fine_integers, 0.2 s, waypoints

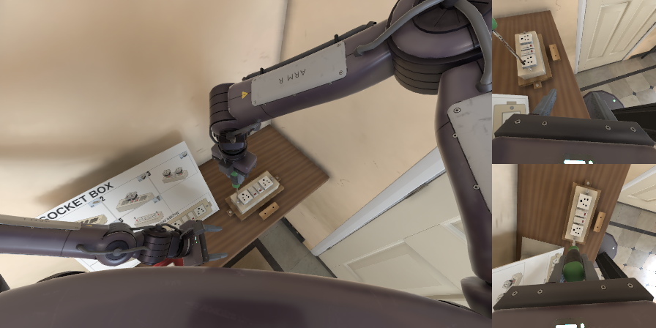R 437 59 230, 0 0 -100, -49 -87 0, 29. L 276 96 112, 25 -62 -74, -94 -34 -3, 67. Base. Head 4 57. Camera 126 7 775, 55 4 -84, 7 -100 0
43692,5946,23028,30376,-7930,-18,2872,27552,9596,11170,21324,-15202,8475,6741,0,0,0,696,9874

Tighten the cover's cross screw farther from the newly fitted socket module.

43538,5908,23034,30384,-7932,-14,0,27609,9585,11237,21376,-15183,8475,6141,-5,3,-9,690,9873
